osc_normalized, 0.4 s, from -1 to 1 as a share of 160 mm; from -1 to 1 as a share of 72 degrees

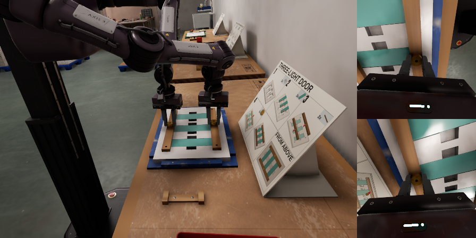R 524 31 47, 0 0 -100, -98 20 0, 25. L 347 37 47, 0 0 -100, -98 20 0, 25. Base. Camera 465 -772 489, -9 88 -46, 99 5 -9

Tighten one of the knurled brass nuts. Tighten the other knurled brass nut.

[0.001, 0.001, 0.000, -0.003, 0.001, -0.669, 0.33, -0.002, -0.001, 0.000, -0.001, 0.000, -0.666, 0.33, 0.000, 0.000, 0.000]
